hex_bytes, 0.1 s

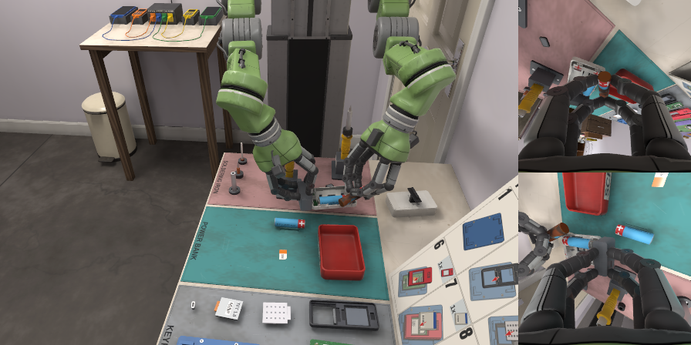R 71 539 652, 44 90 5, -89 44 -7, 10, tips 18 -15 147, 18 11 144, -18 11 145, -18 -18 146. L 188 526 627, -39 91 -15, 47 6 -88, 12, tips 19 13 147, 18 -15 146, -18 -5 144, -18 6 144. Base. Camera 1440, -2 61 80, 100 3 0

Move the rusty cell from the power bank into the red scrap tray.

7E58E673B7A77F486BFFF8007E680080082780D80082780D8007D980D76784D8337728266D4FFF8007E67E78008337D98008347D98007DA7DA800800800
